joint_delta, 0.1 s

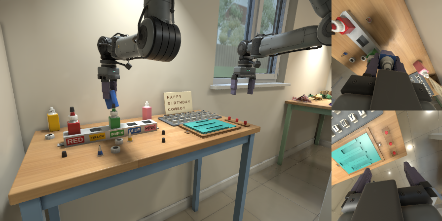R joints -38 -1 2 131 -2 -94 0, 220 -250 180, 0 0 -100, 0 -100 0, 94. L joints -14 0 16 112 23 -98 18, 323 385 164, 2 2 -100, 83 -55 0, 43. Torso joints 692. Base. Camera -459 378 269, 93 -30 -22, -31 -95 2

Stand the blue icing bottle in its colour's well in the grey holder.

R500500499500500501501500 L420573354556591526764492 B500500500
